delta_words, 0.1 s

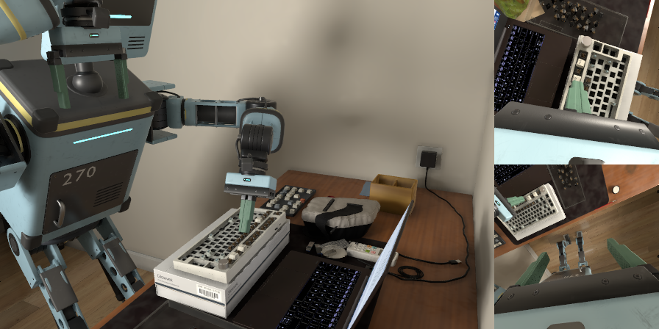R -281 103 737, 1 100 0, -61 0 -79, 110. L -16 421 825, -16 88 -45, -92 3 40, 0. Base. Camera 1319, -1 31 95, 100 2 0

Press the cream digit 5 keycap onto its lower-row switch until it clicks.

R right 0 L right 19 up 8 away 47 tipaway 4 ccw 11 tipleft 1 open 19 B500500500
